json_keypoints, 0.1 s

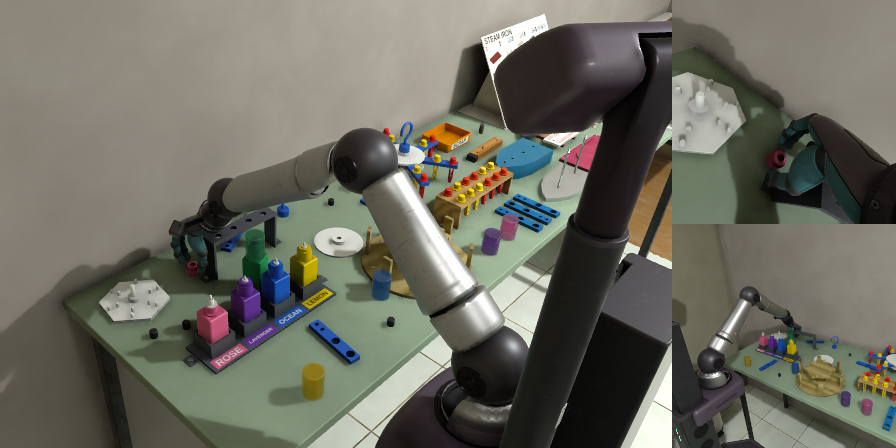R 739 38 29, -1 0 -100, 100 0 -1, 41, tips 15 19 124, 24 75 126, 6 75 125, -10 40 66, -21 39 59. Base. Camera -188 667 880, 54 -63 -56, -74 -67 5
{"arm": {"points": [739.1, 37.9, 148.6, 707.8, 38.4, 28.7, 769.2, 38.2, 28.4], "thumb": [14.9, 18.6, 124.2], "index": [23.6, 75.0, 125.6], "middle": [6.2, 75.1, 125.1], "ring": [-9.7, 40.4, 65.9], "little": [-21.2, 38.9, 59.3]}, "base": [0.0, 0.0, 0.000]}

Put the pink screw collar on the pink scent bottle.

{"arm": {"points": [739.7, 37.6, 136.6, 708.4, 38.1, 16.8, 769.8, 37.9, 16.5], "thumb": [15.2, 18.0, 124.2], "index": [24.1, 75.7, 125.2], "middle": [5.8, 76.0, 125.1], "ring": [-9.8, 40.6, 65.2], "little": [-21.5, 39.5, 58.6]}, "base": [0.0, -0.1, 0.000]}
